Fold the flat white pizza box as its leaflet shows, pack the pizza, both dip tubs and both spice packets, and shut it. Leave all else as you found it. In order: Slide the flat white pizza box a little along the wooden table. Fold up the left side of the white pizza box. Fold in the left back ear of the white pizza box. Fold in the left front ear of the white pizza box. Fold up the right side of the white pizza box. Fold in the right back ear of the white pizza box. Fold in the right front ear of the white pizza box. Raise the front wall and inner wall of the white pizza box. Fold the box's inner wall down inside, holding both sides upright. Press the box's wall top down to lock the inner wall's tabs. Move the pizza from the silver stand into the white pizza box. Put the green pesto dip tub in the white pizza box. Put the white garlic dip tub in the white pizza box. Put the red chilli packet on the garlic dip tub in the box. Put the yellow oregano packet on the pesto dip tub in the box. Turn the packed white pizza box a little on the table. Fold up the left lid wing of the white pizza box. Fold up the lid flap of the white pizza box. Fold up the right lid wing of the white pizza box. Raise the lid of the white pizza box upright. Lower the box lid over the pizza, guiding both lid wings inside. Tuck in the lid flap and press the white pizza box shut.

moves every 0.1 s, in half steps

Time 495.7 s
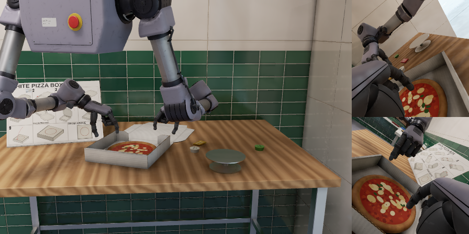C514 R491600603479598502405479521041t515508624i524586626m505544574r489540566l473538559e503559528 L428597586521598500402521500049t514497624i524410626m505457574r489460566l473462559e354555522

R600504464495532493500t501514500i499487500m500500498r500500498l500500499 L463492506500508507500
R598506466495532493500t500501500i500498500m500499500r500500501l500500501 L463492506500506507500
R601506466497532492500r500500501l500500501 L462494509500506507500
R601504463497532492500i500504500m500500501r500500501 L464494508500506507500
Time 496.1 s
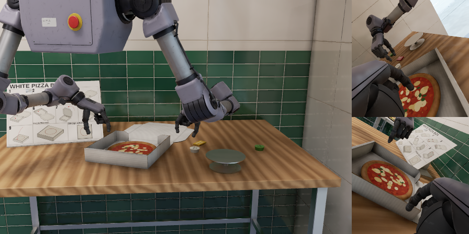C514 R510600597483599503411484542035t515513624i524581626m505543574r489540566l473538560e518554514 L421596587516599500401516505049t514497624i524410626m505457574r489460566l473462559e344554528

R598504466495532493500 L466494507500506507500
R598504466497532495500 L464492508503508508500
R600504464495532493500 L463492506503508508500
R598504466497532492500 L465494505500506507500
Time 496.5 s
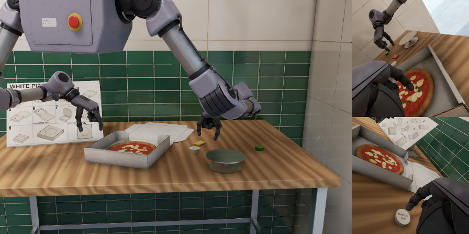C514 R535601588489599503425490565038t515510624i524583626m505544574r489540566l473538560e530547503 L412594589510599500401510511049t514497624i524410626m505457574r489460566l473462559e334550534

R598506466497532492500 L464494508500506507500
R596506467495532493500 L464492508500506507500
R596504467495532493500 L464494508500506507500
R600504464497532492500 L463494506500508507500
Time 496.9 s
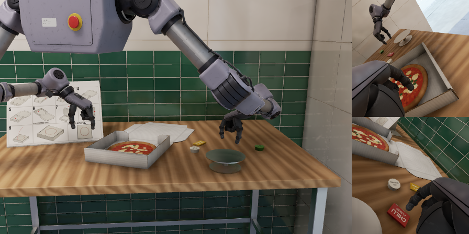C514 R557602580494600502443495582038t515510624i524583626m505544574r489540566l473538560e539538495 L404592591505600500401505515049t514497624i524410626m505457574r489460566l473462559e325546540

R600504464497532492500 L463494506500508507500
R595506468495530493500 L466494507502506506500
R584504473495528493500 L470494506502504506500
R562502481498520494500 L476496504501504504500
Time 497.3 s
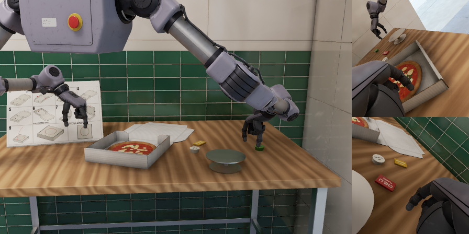C514 R577603574499600500462499593038t515510624i524583626m505544574r489540566l473538560e544532493 L396591592501600500402501520049t514497624i524410626m505457574r489460566l473462559e317540545

R543502485499514496500 L484498501500504503500
R520502493 L491498501
R506502498499502498500
hold
